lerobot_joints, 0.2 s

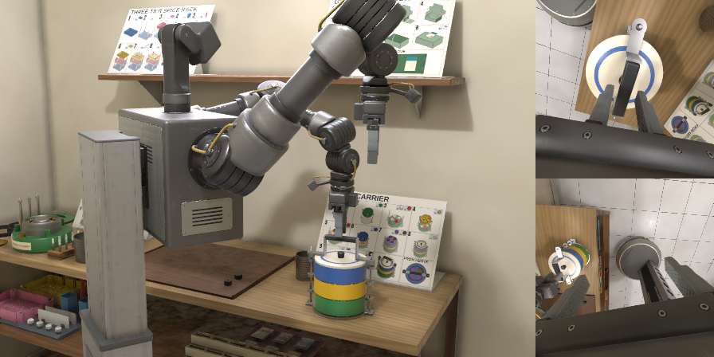R joints 151 34 -121 118 -75 46 -154, 414 -264 515, 0 0 -100, -64 -77 0, 110. L joints 105 1 -117 83 -66 18 -58, 554 46 240, 0 0 -100, 76 65 0, 32. Torso joints 813. Camera -431 -1314 715, 47 86 -19, 88 -48 0
{"right_j1.pos": 151.2, "right_j2.pos": 34.5, "right_j3.pos": -120.9, "right_j4.pos": 118.0, "right_j5.pos": -74.5, "right_j6.pos": 46.3, "right_j7.pos": -153.8, "right_grip.pos": 100, "left_j1.pos": 105.3, "left_j2.pos": 1.4, "left_j3.pos": -117.1, "left_j4.pos": 82.7, "left_j5.pos": -65.5, "left_j6.pos": 18.3, "left_j7.pos": -58.1, "left_grip.pos": 29, "t1.pos": 812.7}

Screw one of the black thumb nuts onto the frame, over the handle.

{"right_j1.pos": 151.2, "right_j2.pos": 34.3, "right_j3.pos": -120.8, "right_j4.pos": 117.9, "right_j5.pos": -74.5, "right_j6.pos": 46.4, "right_j7.pos": -153.7, "right_grip.pos": 100, "left_j1.pos": 106.9, "left_j2.pos": 6.2, "left_j3.pos": -111.9, "left_j4.pos": 90.8, "left_j5.pos": -70.1, "left_j6.pos": 16.5, "left_j7.pos": -39.3, "left_grip.pos": 29, "t1.pos": 812.5}
